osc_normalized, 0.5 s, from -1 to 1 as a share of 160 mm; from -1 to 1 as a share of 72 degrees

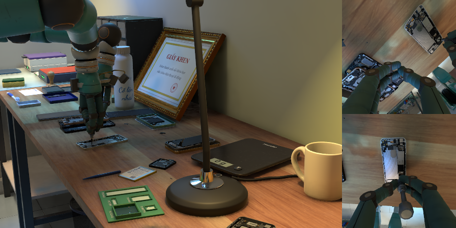R 512 -80 57, 1 -1 -100, 14 -99 1, 3, tips 0 -9 145, 12 9 146, -12 13 145. L 562 49 56, -29 -12 -95, -70 -65 29, 0, tips 0 6 145, 12 -4 146, -12 -3 146. Base. Camera 172 -1256 391, 43 87 -25, 90 -45 -2

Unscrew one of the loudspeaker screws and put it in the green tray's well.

[0.000, 0.000, 0.000, 0.000, 0.000, 0.000, 1.00, 0.000, 0.010, -0.006, 0.000, -0.007, -0.003, 0.000, -0.009, -0.003, 0.000, 0.000, 0.000, 0.000, 0.000, 0.000, 1.00, 0.000, 0.000, 0.000, 0.000, 0.000, 0.000, 0.000, 0.000, 0.000, 0.000, 0.000, 0.000]
